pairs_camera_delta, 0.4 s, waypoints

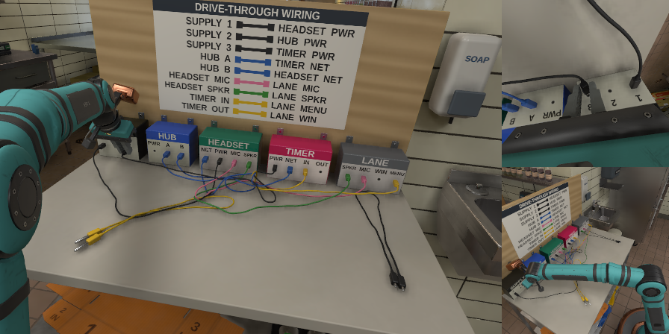R -394 -55 1002, 2 55 84, -98 -13 11, 16. Base. Camera 490, 6 -89 -46

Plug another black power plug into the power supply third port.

position x=+2 y=-5 z=+9 rotation rx=+0.0 ry=-0.4 rz=-0.2 grip=-16
